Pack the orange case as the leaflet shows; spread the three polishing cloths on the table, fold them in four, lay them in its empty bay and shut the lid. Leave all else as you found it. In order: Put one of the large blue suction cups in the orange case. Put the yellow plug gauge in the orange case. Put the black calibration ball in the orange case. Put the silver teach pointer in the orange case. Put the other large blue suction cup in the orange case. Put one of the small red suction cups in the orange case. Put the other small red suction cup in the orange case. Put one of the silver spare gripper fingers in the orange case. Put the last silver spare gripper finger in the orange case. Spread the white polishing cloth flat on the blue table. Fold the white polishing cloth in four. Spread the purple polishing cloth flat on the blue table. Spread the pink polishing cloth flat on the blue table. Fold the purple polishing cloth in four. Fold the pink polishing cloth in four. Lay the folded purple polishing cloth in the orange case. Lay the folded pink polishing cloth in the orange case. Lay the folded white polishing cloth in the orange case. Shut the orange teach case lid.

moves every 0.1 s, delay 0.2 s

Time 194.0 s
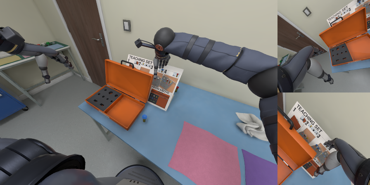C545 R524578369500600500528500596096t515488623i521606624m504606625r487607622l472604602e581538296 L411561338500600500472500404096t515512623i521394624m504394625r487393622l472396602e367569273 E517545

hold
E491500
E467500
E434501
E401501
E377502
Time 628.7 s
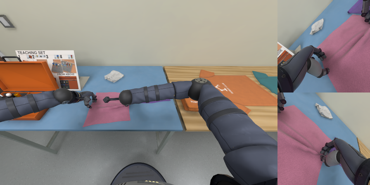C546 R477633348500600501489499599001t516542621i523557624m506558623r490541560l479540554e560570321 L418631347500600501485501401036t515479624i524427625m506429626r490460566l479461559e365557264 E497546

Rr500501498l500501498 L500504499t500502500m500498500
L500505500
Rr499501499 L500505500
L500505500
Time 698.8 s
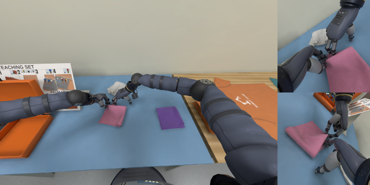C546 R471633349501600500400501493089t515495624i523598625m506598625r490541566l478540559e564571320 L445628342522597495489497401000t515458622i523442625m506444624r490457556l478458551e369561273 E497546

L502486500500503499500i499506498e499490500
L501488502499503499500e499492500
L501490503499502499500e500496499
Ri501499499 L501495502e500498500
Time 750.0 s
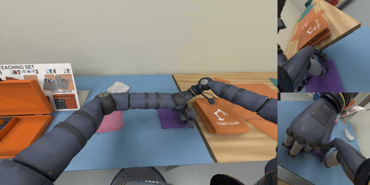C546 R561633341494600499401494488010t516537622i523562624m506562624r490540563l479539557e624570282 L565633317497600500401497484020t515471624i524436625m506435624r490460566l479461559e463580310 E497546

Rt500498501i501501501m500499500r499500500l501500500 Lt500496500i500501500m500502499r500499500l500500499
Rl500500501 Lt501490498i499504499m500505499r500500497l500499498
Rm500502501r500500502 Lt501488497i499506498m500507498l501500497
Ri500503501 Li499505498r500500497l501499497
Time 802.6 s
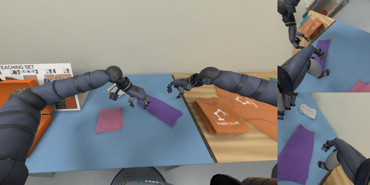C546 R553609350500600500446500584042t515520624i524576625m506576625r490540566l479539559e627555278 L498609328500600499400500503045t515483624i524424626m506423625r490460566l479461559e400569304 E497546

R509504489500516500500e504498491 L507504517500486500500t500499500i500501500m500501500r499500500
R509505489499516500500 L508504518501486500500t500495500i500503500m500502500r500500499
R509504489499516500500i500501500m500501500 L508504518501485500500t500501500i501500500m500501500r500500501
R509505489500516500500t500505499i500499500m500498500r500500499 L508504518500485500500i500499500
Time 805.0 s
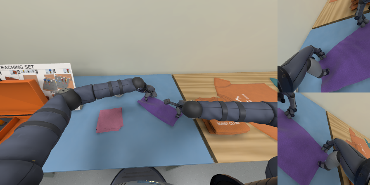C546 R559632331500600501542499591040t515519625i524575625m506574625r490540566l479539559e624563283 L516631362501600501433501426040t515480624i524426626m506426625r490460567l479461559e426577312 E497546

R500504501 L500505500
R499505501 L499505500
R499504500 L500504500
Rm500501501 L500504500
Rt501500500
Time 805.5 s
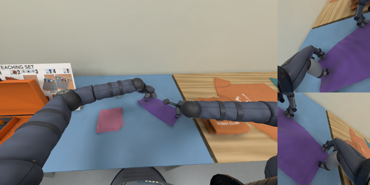C546 R559633331501600501542499591040t514519625i524575625m506574625r490540566l479539559e623564285 L517633362502600501433502426040t515480624i524426626m506426625r490460567l479461559e426578312 E497546

Rt501502500i500497501m500498501 Lt500498500i500502500m500503500
Rt501505499i500499500m500498499 Lt501495499i500503499r500500499
Rt501511498i500496499m500495498r500500498l500501498 Lt501489498i499506499m500505499r500500497l500499498
Rt502516497i499494499m500493498r500500497l501500497 Lt501485497i499507499m500506498l501500497
Rr500500497l501501497 Li499506499r500500497l501499497
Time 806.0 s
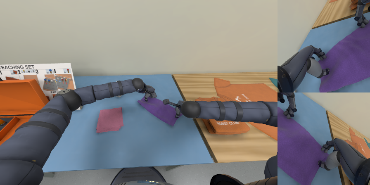C546 R559633332501600501542499591036t515522624i524573625m506572625r490540566l479539559e623564285 L517633362502600501433502426035t515478624i524428625m506428625r490460566l479461559e426578312 E497546

Ri499495500m500496500r500500497l501501497 Lt501492498i500506499m500504499r500500497l501499497
Rt500504500i500496500m500497500r500500497 Lt500496500m500503500r500500497
Rt500504500i500496500m500496500r500500497l500500498 Lt500497500i500504500m500503500r500500497l500500498
Rt500504499i500496499r500500497l500500498 Lt500497500i500503500m500503500r500500497l500500498
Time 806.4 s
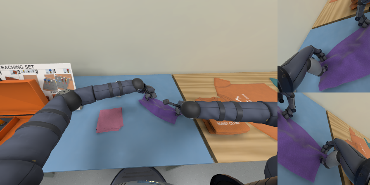C546 R559633332501600501543499591016t516536621i523567624m506566624r490540562l479540555e623564285 L517633362502600502433502426015t516465621i523435624m506434623r490460562l479460555e426578312 E497546

Rt500505499i500495500m500496500l500500498 Lt500496499i500504500m500504500l500500498
Rr500501497l500501498 Lt500496499i500504500r500499497l500499498
Rt499501500i500498500 Lm500503500
Rt499498501l500501499 Lt500501501i500501500m500501500l500499499
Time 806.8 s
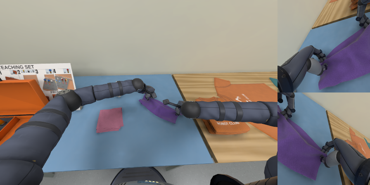C546 R559633332501600501543499591007t516540621i523563624m506561623r490540559l479540553e623564285 L517633362502600502433503426007t516461621i523439624m506438623r490460559l479460553e426578312 E497546

Rt499496502m500500501r499502499 Lt499504502i500499501m500499501r499499499l500499499
Rt499496502i500501501m500501501r499501500 Lt499505502r499498500
Rt500496501r500500502l500500502 Lr500499501l500500501
Rt500497501r500499503l501499503 Lt500503501r500500502l501501503
Rt500497501r500499504l501499503 Lm500499501r500501503l501501504
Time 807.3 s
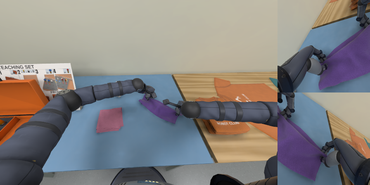C546 R559633332501600501543499591008t516538623i523562624m506560624r490542557l478541552e623564285 L517633362502600502433503426008t516463622i523441624m506439624r490458557l478458551e426578312 E497546

Rl501499503 Lt500502501r500501503l501501503
Rt500502500i500499500m500499500r500500502 Lt500498500i500501500m500501500r500501503l500501502
Rt501507498i500497499m500496499r500501500l500500499 Lt501492498i500503499m500504499r500500501l500501500
Rt501510497i500495499m500495499r500501498 Lt501489497i500505499m500505499r500499498l500499498
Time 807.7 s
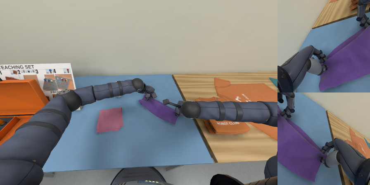C546 R559633332501600501542499591011t515536623i523562625m506561624r490541561l479540555e623564285 L517633362502600502433503426011t515465623i523441624m506439624r490459560l479460555e426578312 E497546

Rt501509497m500495499l500500498 Lm500505499r500500497l501499498
Ri499496499r500501497l500501498 Lt500493498i499504499r500499497l501499498
Rt500506498l500501498 Li499504499m500504499r500499497l500499498
Rm500497499r500501497l500501498 Lt500493498i499505499
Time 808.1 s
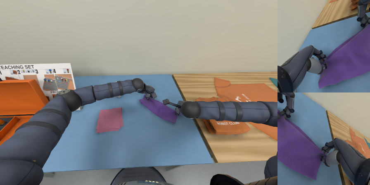C546 R559633332501600501542499591002t516542622i523559624m506557624r490542560l479540554e623564285 L517633362502600502433503426002t516460622i523443624m506442624r490458560l479459554e426578312 E497546

Rl500501498 Ll500499498
Rt500506498i500496500 Lt500492497m499505498r500499499
Li499505498
Rt500507498i500496499m499496499 Lt500491497
R500501500 L499501500
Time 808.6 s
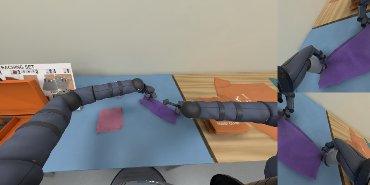C546 R559633332501600501542499591001t516542622i523558624m506557624r490543556l478542551e623564285 L517633362502600502433503426001t516460623i523444625m506442624r490457556l478458551e426578312 E497546

R500499500i499496499m500495499 L499499500
R500495500t500508497 L499495501
R500491499 L499492501
R500487500t500509497i500496499 L500487500
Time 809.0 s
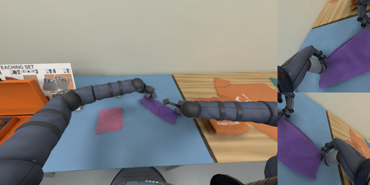C546 R559632331501600501542499591000t516542622i523557624m506556624r490543556l478542551e623564285 L517633362502600501433502426001t516459623i523444624m506443624r490457556l478458551e425578311 E497546

R500482500m499496498 L500482499e498488502
R500477500i500495498 L499477500e498485503
R500474499m499495498 L499474500e498484503
R500473500 L500473500
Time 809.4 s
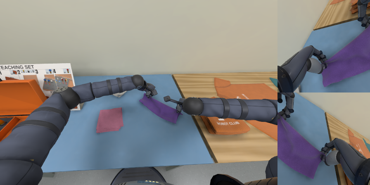C546 R559626331501600501542499591000t516543622i523557625m506556624r490543556l478542551e624562284 L516627362502600501433502426001t516459623i523444624m506443624r490457556l478458551e425575312 E497546

R500472500 L500471500
R500477500499499500500 L499476499499499500500
R500485500499498500500 L497485497499497500500
R500487500499496501500 L495488494498496501500
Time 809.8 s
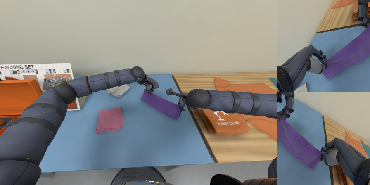C546 R559615331501600501542499591000t516543622i524556624m506555624r490543556l478542551e625558282 L516615362502600501433502425001t516459623i523444624m506443624r490457556l478458551e424569313 E497546

R499484500498494501500 L493484491498494501500
R498480500497492501500 L490480488497492501500
R498478500497490501500e503489492 L488478485496491502500
R497478501496489502500 L488478484496490502500
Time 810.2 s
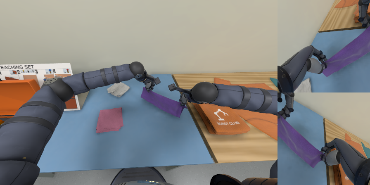C546 R559608331500600498536502593000t516543622i524556624m506555624r490543556l478542551e626555280 L514608359501600499439500421001t516459623i523444624m506443624r490457556l478458551e423565313 E497546

R497480501496489502500 L488480483496490502500
R497484501496489502500 L488484483495490502500
R496488502496489502500 L488488484495490502500
R496492502496489501500e500499499 L489492483495489502500e496488499
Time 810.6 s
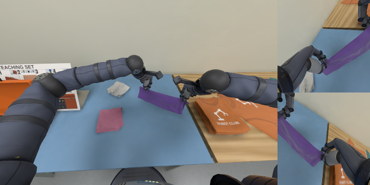C546 R558599331498600492520508598000t516543622i524556624m506555624r490543556l478542551e627552277 L509600352499600493452493413001t516459623i523444624m506443624r490457556l478458551e419559313 E497546

R496495502496489501500e499498500 L489495483496489502500
R495497501497490502500e500498499 L490497484496491502500
R496499501497492502500 L491500486496492502500
R497501501498493501500 L494500489497494502500
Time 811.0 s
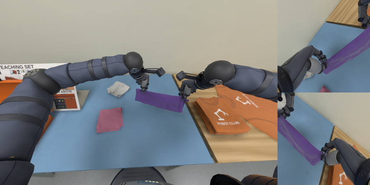C546 R556596332498599486504514599000t516543622i524556624m506555624r490543556l478542551e628550277 L504596344498599487466487407001t516459623i523444624m506443624r490457556l478458551e417555312 E497546

R497501501498495501500 L496501492498495502500
R499500501499497500500 L497501495
L498501498499499500500
hold
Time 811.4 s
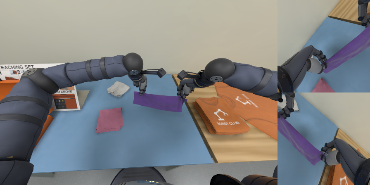C546 R554596332498598482495517598000t516543622i524556624m506555624r490543556l478542551e628550277 L502596340498598483475483405001t516459623i523444624m506443624r490457556l478458551e417554312 E497546

L500499500
hold
hold
hold
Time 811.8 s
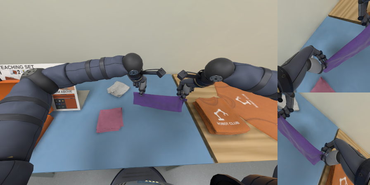C546 R554596332498598483494517598000t516543622i524556624m506555624r490543556l478542551e628550277 L502596340498598482475482405001t516459623i523444624m506443624r490457556l478458551e416554312 E497546

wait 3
R499457500 L501457500
R497430500 L502430500
R497493499e499496502 L502493499
R498567499e504520497 L501569498
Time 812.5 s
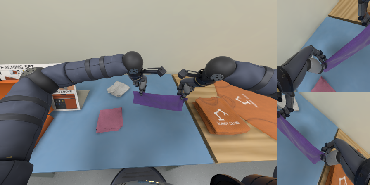C546 R554590332498598482495518598000t516543622i524556624m506555624r490543556l478542551e627549277 L502590340498598482475482405001t516459623i523444624m506443624r490457556l478458551e417551311 E497546

R500521502e502506498 L500523501
R500442502e496480503 L500441502e505465498
R499480498e499493500 L500478498e500486500
R499565494e505522496 L499565494e496535501
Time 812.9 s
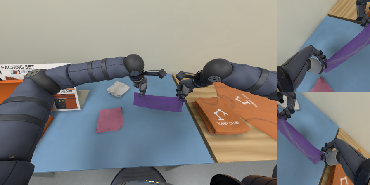C546 R554594332498598482495518598000t516543622i524556624m506555624r490543556l478542551e627549277 L502594339498598481475481405001t515459623i523444624m506443624r490457556l478458551e417553311 E497546

R500564499 L500565500
R500510503 L501510504
R500485500 L500484500
L498490495
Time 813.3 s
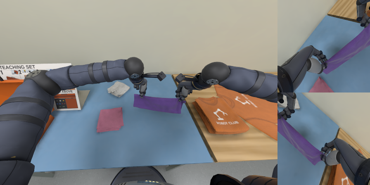C546 R554600332498598482495518598000t516543622i524556624m506555624r490543556l478542551e627552278 L502601339498598482475482405001t515459623i523444624m506443624r490457556l478458551e417556312 E497546

R501498497 L497498498
R503501501 L498501502
hold
L499500500
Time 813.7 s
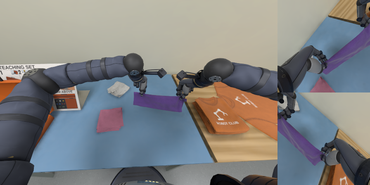C546 R554596333498599483494517598000t516543622i524556624m506555624r490543556l478542551e628551278 L502596340498598482475483405001t516459623i523444624m506443624r490457556l478458551e417554313 E497546

hold
hold
hold
hold
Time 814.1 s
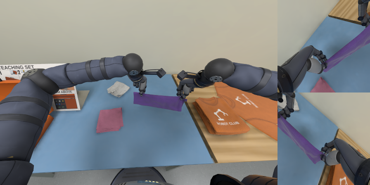C546 R554596332498598483494517598000t516543622i524556624m506555624r490543556l478542551e628551277 L502597340498598482475482405001t516459623i523444624m506443624r490457556l478458551e416554312 E497546

hold
hold
R500500500
hold
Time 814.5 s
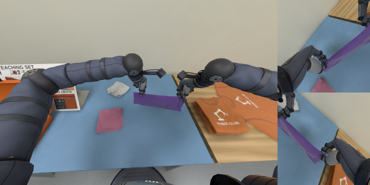C546 R554596332498598483494517598000t516543622i524556624m506555624r490543556l478542551e627551277 L502597340498598482475482405001t516459623i523444624m506443624r490457556l478458551e416554312 E497546

hold
hold
hold
hold
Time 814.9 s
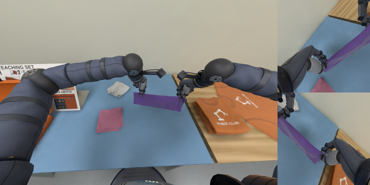C546 R554597332498598483494517598000t516543622i524556624m506555624r490543556l478542551e627551277 L502597340498598482475482405001t516459623i523444624m506443624r490457556l478458551e416554312 E497546

hold
hold
hold
hold
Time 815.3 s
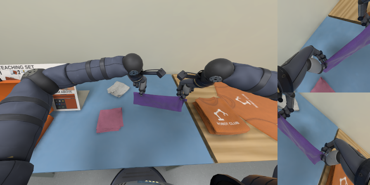C546 R554597332498598483494517598000t516543622i524556624m506555624r490543556l478542551e627551277 L502597340498598482475482405001t516459623i523444624m506443624r490457556l478458551e416554312 E497546

R500501498 L499501498
R499507491 L499506491
R498513485500500501500 L498512485501500501500
R498520487 L498519486
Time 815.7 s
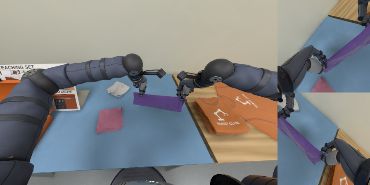C546 R554597332498598483495517598000t516543622i524556624m506555624r490543556l478542551e628551277 L502597339498598482475482405001t516459623i523444624m506443624r490457556l478458551e416555312 E497546

R499524493 L499524493
R502525507501500500500 L501525508
R503523520502500500500 L502523520501500499500
R504521527502500499500 L503520527503500499500
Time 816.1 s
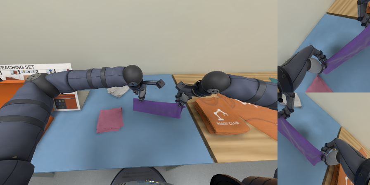C546 R553606328497598483494517598000t516543622i524556624m506555624r490543556l478542551e629554275 L501606335497599483475483405001t516459623i523444624m506443624r490457556l478458551e415559312 E497546

R504518528502500499500 L504519528e507506502
R504515529503500500500e494502511 L504516529503500500500
R505515529503500500500 L504514529503500500500
R504514527503500500500 L503514527503500499500
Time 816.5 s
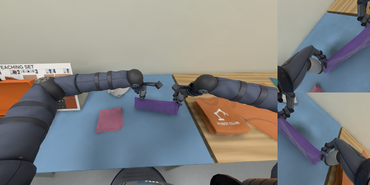C546 R555614339498599485494514599000t516543622i524556624m506555624r490543556l478542551e627556278 L503614346498599485475485404001t516459623i523444624m506443624r490457556l478458551e417562312 E497546

R503516524503500499500 L503516524503500499500
R503517522503500499500 L502517522503500499500
R503519521503500500500 L503519521503500500500
R503519519504500500500 L503519519504500500500
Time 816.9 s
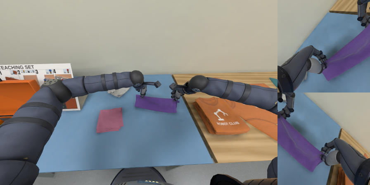C546 R557621350499599489494511599000t516543622i524556624m506555624r490543556l478542551e624558283 L504621357498599489475489404001t516459623i523444624m506443624r490457556l478458551e421566313 E497546

R503518516505500499500 L502518517505500499500
R502515513504500499500 L501515513504500499500
R501512510503500500500 L501512510503500499500
R501508507503500500500 L501509507503500500500
